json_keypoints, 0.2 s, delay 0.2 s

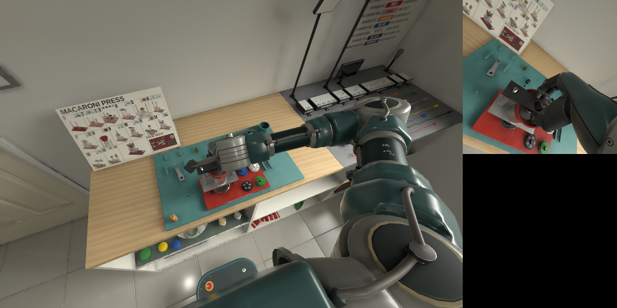R 441 -100 226, 0 1 -100, 100 1 0, 25, tips 15 27 124, 24 67 125, 6 67 125, -10 43 56, -22 42 51. Base. Camera 120 -30 761, 53 -20 -83, -36 -93 0
{"arm": {"points": [441.8, -101.3, 345.6, 419.1, -100.3, 225.7, 463.8, -99.7, 225.6], "thumb": [14.8, 26.9, 124.2], "index": [23.7, 66.7, 125.0], "middle": [6.0, 66.7, 125.1], "ring": [-10.0, 43.2, 55.8], "little": [-21.8, 41.7, 50.5]}, "base": [0.0, 0.0, 0.000]}

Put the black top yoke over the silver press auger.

{"arm": {"points": [441.0, -101.9, 337.1, 425.5, -100.8, 217.2, 455.7, -100.4, 217.1], "thumb": [15.9, 41.1, 120.1], "index": [22.6, 59.8, 123.0], "middle": [6.0, 58.7, 122.0], "ring": [-10.2, 43.5, 55.6], "little": [-21.4, 41.7, 50.5]}, "base": [0.0, 0.1, 0.000]}
